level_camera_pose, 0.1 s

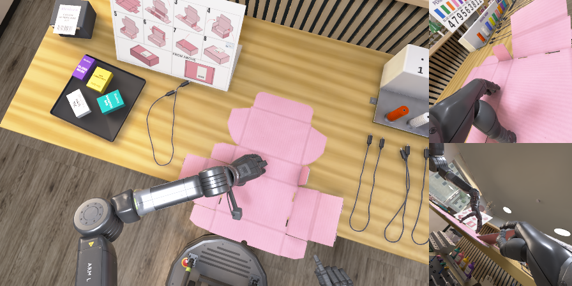R 306 949 -155, -30 48 82, -17 -88 45, 0, tips 33 78 94, 29 111 121, 5 40 64, -10 38 59, -22 37 54. L 95 948 110, 2 100 2, -90 2 -43, 96, tips 15 10 122, 21 -106 124, 4 -108 125, -13 -107 122, -28 -104 102. Base. Camera 1823, -1 97 23, 100 1 0
R577737211470548582483412545000t500500500i500500500m500500500r500500500l500500500 L524737277502600502410502457096t500500500i500500500m500500500r500500500l500500500 B500500500

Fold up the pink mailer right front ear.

R577747210464551578479414547000i499500500l501500501 L523739277501600501410502457096t504499500m500502501
